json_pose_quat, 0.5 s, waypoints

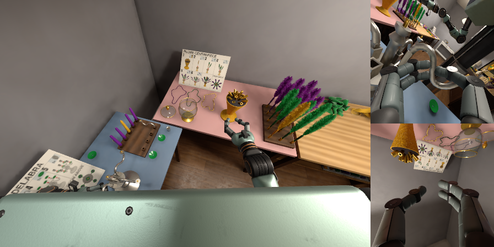R 450 -242 1086, 97 8 -25, -12 98 -17, 23, tips 0 -20 145, 12 20 147, -12 20 147. L 149 348 963, 0 -100 -8, -79 -5 61, 5, tips 0 12 128, 12 -10 130, -12 -10 130. Base. Camera 120 0 1592, 54 -1 -84, -2 -100 0
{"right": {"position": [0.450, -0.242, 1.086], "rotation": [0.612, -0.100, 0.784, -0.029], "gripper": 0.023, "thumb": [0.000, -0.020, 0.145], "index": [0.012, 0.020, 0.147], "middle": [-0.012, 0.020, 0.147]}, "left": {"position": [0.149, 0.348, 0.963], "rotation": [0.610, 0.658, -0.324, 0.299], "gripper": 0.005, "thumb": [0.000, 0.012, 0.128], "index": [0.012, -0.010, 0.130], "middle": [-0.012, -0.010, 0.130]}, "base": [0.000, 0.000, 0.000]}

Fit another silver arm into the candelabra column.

{"right": {"gripper": 0.024, "thumb": [0.000, -0.021, 0.145]}, "left": {"position": [0.149, 0.348, 0.959], "rotation": [0.613, 0.656, -0.328, 0.294], "gripper": 0.000, "thumb": [0.000, 0.000, 0.121], "index": [0.012, 0.001, 0.125], "middle": [-0.012, 0.003, 0.122]}}
